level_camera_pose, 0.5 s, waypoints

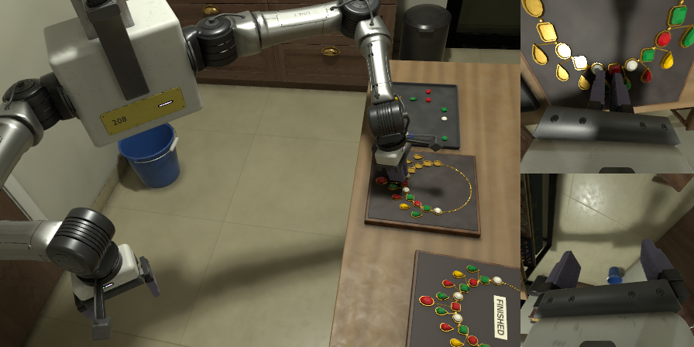R -323 689 367, 0 100 0, -92 0 -40, 94. L 234 898 773, 22 97 -13, -51 0 -86, 11. Camera 1742, -9 74 67, 99 13 0
R419672342500600500408500460094 L559725443522597487449500414011

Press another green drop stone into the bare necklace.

L559724443522597487449500414026
